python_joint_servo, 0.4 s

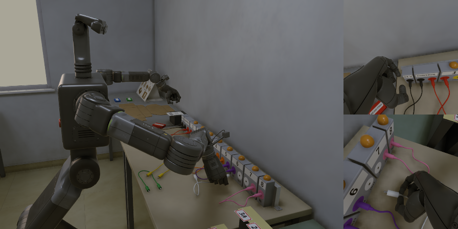R joints 69 41 -88 98 46 -85 163, 525 -215 37, 40 34 -85, 0 -93 -38, 0, tips 17 37 106, 20 53 108, 6 45 63, -10 43 56, -22 41 51. L joints 86 74 -86 81 85 -48 35, 553 482 193, 11 -30 -95, -94 -34 0, 12, tips 17 -28 107, 18 -66 107, 6 -44 74, -10 -40 66, -21 -39 60. Torso joints 313. Base. Camera -9 -1104 652, 31 90 -30, 95 -32 1
right.servo_j([1.209, 0.724, -1.534, 1.711, 0.809, -1.480, 2.851])
right.gripper.move(0.000)
right.move_thumb(0.017, 0.037, 0.106)
right.move_index(0.020, 0.053, 0.108)
right.move_middle(0.006, 0.045, 0.063)
right.move_ring(-0.010, 0.043, 0.056)
right.move_little(-0.022, 0.041, 0.051)
left.servo_j([1.502, 1.299, -1.507, 1.422, 1.482, -0.831, 0.610])
left.gripper.move(0.012)
left.move_thumb(0.017, -0.028, 0.107)
left.move_index(0.018, -0.066, 0.107)
left.move_middle(0.006, -0.044, 0.074)
left.move_ring(-0.010, -0.040, 0.066)
left.move_little(-0.021, -0.039, 0.060)
torso.move(0.313)
base.move(0.000, 0.000, 0.000)

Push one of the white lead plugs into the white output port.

right.servo_j([1.204, 0.710, -1.533, 1.686, 0.801, -1.466, 2.842])
right.move_thumb(0.018, 0.042, 0.104)
right.move_index(0.020, 0.047, 0.105)
right.move_ring(-0.010, 0.044, 0.056)
right.move_little(-0.021, 0.041, 0.052)
left.servo_j([1.503, 1.299, -1.507, 1.423, 1.482, -0.832, 0.611])
left.move_thumb(0.018, -0.028, 0.107)
